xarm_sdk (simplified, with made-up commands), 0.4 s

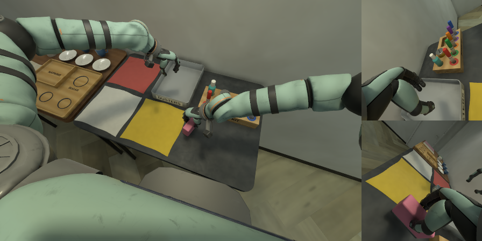R 379 75 98, 0 0 -100, 32 95 0, 26, tips 13 19 104, 17 58 105, 4 58 105. L 536 214 202, 0 0 -100, -72 69 0, 34, tips 12 -16 104, 17 -63 105, 3 -62 105. Base. Head 17 57. Camera 86 22 638, 47 16 -87, 29 -96 -1
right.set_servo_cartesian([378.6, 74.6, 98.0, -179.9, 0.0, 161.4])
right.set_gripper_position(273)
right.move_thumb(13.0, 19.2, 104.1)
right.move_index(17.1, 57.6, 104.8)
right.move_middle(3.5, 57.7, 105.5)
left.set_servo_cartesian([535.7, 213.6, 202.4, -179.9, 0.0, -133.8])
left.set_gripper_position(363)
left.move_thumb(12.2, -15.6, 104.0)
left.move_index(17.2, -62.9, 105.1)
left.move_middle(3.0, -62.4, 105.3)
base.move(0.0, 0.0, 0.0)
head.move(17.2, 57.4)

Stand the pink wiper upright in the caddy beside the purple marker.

right.set_servo_cartesian([388.1, 63.3, 169.9, -179.9, 0.1, 156.1])
right.set_gripper_position(114)
right.move_thumb(14.0, 37.5, 99.2)
right.move_index(16.9, 46.6, 101.9)
right.move_middle(3.9, 50.7, 103.4)
left.set_servo_cartesian([535.6, 213.5, 202.3, -179.9, 0.0, -133.8])
left.set_gripper_position(368)
left.move_thumb(12.3, -14.6, 104.0)
left.move_index(17.1, -63.7, 105.1)
left.move_middle(3.1, -63.2, 105.2)
base.move(0.0, 0.1, 0.0)
